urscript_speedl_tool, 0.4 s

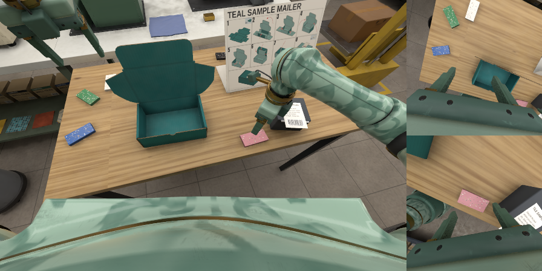R 194 431 282, -1 100 0, 57 1 82, 81. L -295 230 339, -6 98 18, 94 -1 35, 83. Base. Head 0 62. Camera 1387, 0 88 47, 100 0 0

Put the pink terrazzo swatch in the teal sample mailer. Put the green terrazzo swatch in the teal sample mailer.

speedl(in_tool([-0.002, -0.018, 0.034, 0.00, 0.01, -1.23]), a=5) # right
rq_move(67) # right
speedl(in_tool([0.207, -0.149, 0.013, 0.12, 0.25, -0.44]), a=5) # left
rq_move(63) # left
set_base([0.000, 0.000, 0.000])
set_head([0.00, 0.00])
